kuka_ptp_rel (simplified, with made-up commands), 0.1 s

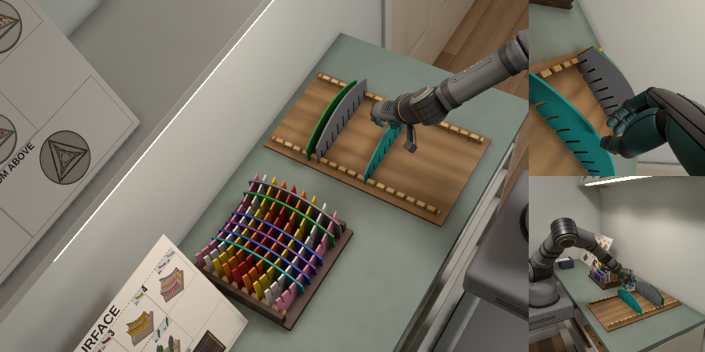R joints 74 46 76 129 -113 45 70, 483 -71 118, 5 -30 -95, 100 3 5, 13, tips 12 26 104, 18 51 105, 4 52 105. Torso joints 580. Base. Camera 9 821 1453, 40 -39 -83, -82 -55 -14

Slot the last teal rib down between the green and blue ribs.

PTP_REL {A1 -0.92, A2 0.74, A3 -1.11, A4 -0.04, A5 -1.43, A6 0.30, A7 1.00}
GRIP(12.3)
